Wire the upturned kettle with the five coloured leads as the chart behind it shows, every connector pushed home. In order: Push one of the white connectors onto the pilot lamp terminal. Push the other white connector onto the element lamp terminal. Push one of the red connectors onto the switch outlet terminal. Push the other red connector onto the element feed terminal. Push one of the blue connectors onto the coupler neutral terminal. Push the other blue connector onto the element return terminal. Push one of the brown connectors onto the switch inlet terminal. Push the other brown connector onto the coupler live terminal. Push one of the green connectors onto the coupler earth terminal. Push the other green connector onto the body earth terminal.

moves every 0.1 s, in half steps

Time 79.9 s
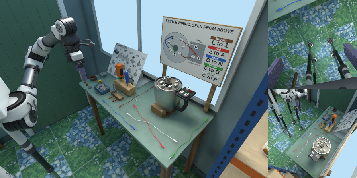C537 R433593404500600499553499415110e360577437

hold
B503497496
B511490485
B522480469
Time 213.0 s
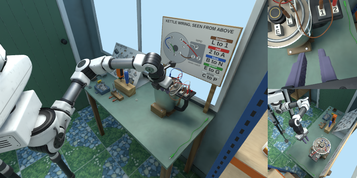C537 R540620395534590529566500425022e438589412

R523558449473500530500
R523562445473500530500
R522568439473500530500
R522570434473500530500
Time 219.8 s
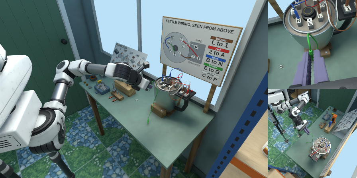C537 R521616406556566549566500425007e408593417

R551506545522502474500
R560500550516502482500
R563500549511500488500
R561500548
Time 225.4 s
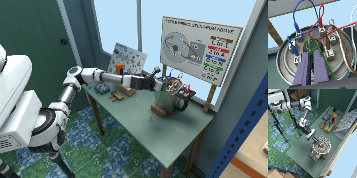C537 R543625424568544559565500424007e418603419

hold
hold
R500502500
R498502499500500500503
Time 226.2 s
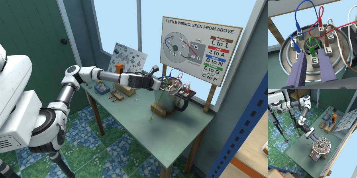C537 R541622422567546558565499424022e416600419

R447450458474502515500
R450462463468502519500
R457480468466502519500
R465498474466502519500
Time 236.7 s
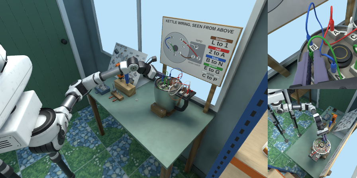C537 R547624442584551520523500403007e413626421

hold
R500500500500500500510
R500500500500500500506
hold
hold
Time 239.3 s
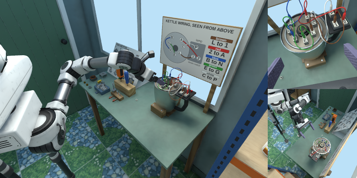C537 R527604405560569540557499418110e414593417

hold
hold
hold
hold
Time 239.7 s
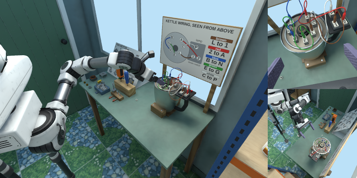C537 R527604405560569540556499417110e414593417

done
